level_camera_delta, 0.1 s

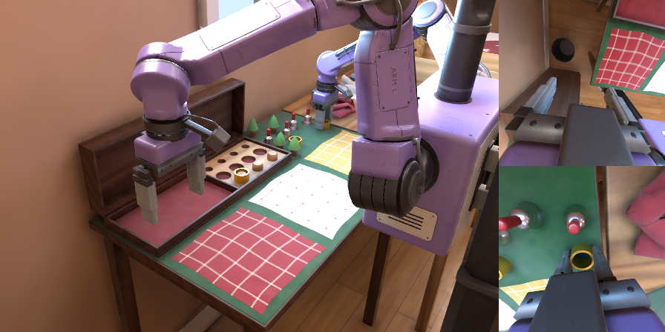R 258 674 1435, 0 100 0, 61 0 79, 40. L -120 424 611, 0 100 0, 61 0 79, 94. Base. Camera 692, 0 51 86, 100 0 0

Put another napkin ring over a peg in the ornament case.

R500492500500500500496 L500500500 B500500500
